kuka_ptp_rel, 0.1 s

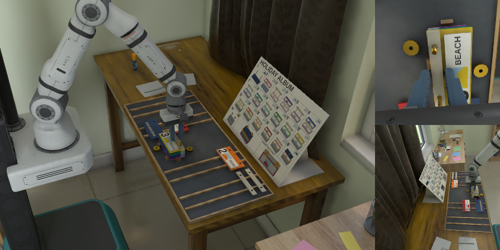R joints 23 23 121 0 36 -112, 465 -172 66, -1 0 -100, -100 1 1, 23. Torso joints 396. Camera -32 -1389 1112, 32 73 -60, 92 -40 1

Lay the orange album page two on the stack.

PTP_REL {A1 -0.01, A2 -0.77, A3 -0.19, A4 0.01, A5 0.94, A6 0.00}
GRIP(29.8)
